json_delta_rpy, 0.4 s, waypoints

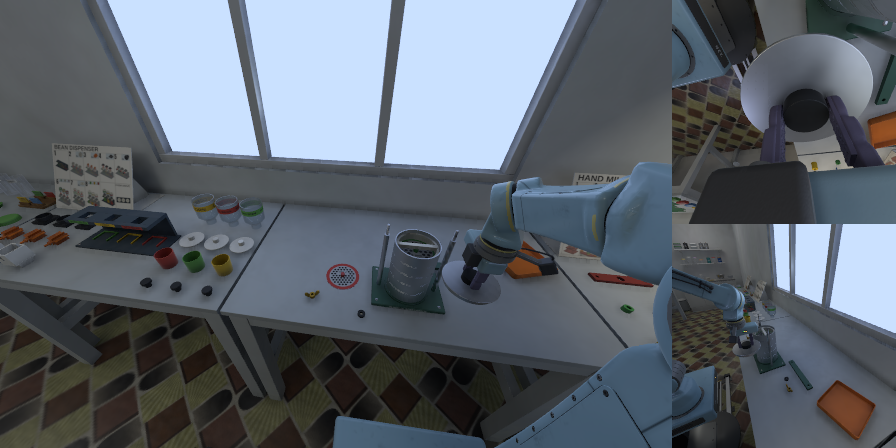R 379 -63 206, -1 1 -100, 100 -2 -1, 39. Camera 26 195 601, 79 10 -60, 12 -99 0

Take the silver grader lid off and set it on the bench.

{"arm": {"position": {"x": 30.2, "y": -71.0, "z": -119.3}, "rotation": {"roll": -0.4, "pitch": -0.4, "yaw": -0.4}, "grip": 0.01}}
